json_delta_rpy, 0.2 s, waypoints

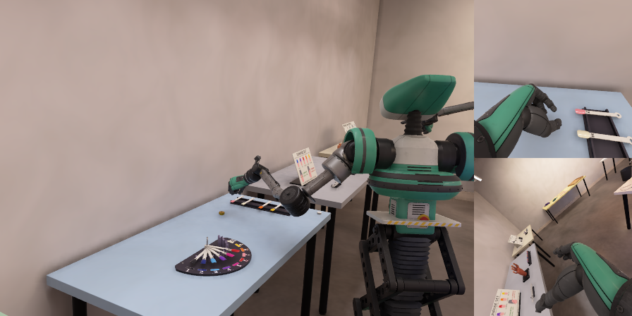R 478 -175 474, 85 40 -34, 38 -92 -12, 96, tips 15 -12 123, 21 106 124, 4 106 125, -13 107 122, -28 104 102. L 463 664 100, 57 1 -82, -7 -100 -6, 7, tips 15 -31 125, 16 -63 126, 7 -44 74, -10 -40 66, -22 -39 60. Base. Camera -1498 676 677, 98 0 -20, 0 -100 4

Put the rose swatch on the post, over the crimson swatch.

{"right": {"rotation": {"roll": 0.0, "pitch": -0.1, "yaw": 0.0}}, "left": {"position": {"x": 67.3, "y": -4.3, "z": -11.4}, "rotation": {"roll": -0.2, "pitch": -0.6, "yaw": -10.0}, "grip": 0.07, "thumb": {"thumb_x": -0.1, "thumb_y": -0.1, "thumb_z": 0.0}, "middle": {"middle_x": 0.0, "middle_y": 0.0, "middle_z": 0.1}, "ring": {"ring_x": 0.0, "ring_y": 0.1, "ring_z": 0.0}, "little": {"little_x": 0.3, "little_y": 0.0, "little_z": 0.1}}}
